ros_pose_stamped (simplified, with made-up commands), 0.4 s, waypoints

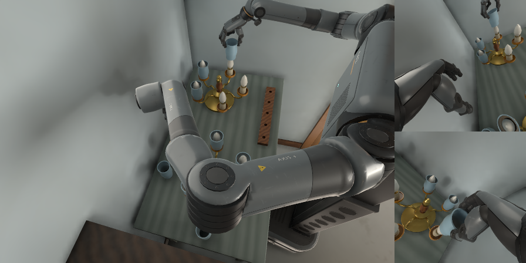R 582 -365 296, -1 1 -100, 92 39 -1, 45, tips 17 14 124, 26 76 125, 6 76 124, -14 42 57. L 630 136 364, 0 0 -100, -62 78 0, 76, tips 16 0 124, 28 -93 125, 6 -93 125, -13 -40 67. Base. Camera 252 499 1018, 30 -42 -86, -89 -46 -8
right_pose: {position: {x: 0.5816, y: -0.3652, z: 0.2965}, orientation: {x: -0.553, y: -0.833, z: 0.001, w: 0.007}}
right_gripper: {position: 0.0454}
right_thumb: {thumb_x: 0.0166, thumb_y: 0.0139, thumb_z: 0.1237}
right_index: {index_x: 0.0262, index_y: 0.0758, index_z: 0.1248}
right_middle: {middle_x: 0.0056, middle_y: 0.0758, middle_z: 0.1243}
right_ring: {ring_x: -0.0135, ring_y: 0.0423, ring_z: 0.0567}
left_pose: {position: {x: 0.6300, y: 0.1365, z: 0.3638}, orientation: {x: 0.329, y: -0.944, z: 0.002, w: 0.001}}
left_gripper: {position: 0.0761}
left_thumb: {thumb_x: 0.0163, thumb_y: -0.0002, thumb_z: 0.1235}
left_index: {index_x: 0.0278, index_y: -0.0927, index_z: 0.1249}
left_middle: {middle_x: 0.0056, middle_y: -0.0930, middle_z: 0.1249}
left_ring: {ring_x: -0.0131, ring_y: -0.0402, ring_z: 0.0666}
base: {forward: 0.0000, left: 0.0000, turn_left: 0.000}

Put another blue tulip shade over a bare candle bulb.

right_pose: {position: {x: 0.5813, y: -0.3651, z: 0.2339}, orientation: {x: -0.553, y: -0.833, z: 0.001, w: 0.008}}
right_gripper: {position: 0.0305}
right_thumb: {thumb_x: 0.0179, thumb_y: 0.0299, thumb_z: 0.1217}
right_index: {index_x: 0.0253, index_y: 0.0667, index_z: 0.1235}
right_middle: {middle_x: 0.0056, middle_y: 0.0676, middle_z: 0.1223}
right_ring: {ring_x: -0.0133, ring_y: 0.0415, ring_z: 0.0572}
left_pose: {position: {x: 0.6302, y: 0.1365, z: 0.3637}, orientation: {x: 0.329, y: -0.944, z: 0.002, w: 0.001}}
left_gripper: {position: 0.0759}
left_thumb: {thumb_x: 0.0165, thumb_y: -0.0003, thumb_z: 0.1235}
left_index: {index_x: 0.0278, index_y: -0.0924, index_z: 0.1248}
left_middle: {middle_x: 0.0056, middle_y: -0.0925, middle_z: 0.1249}
left_ring: {ring_x: -0.0133, ring_y: -0.0399, ring_z: 0.0662}
base: {forward: -0.0001, left: 0.0000, turn_left: 0.000}
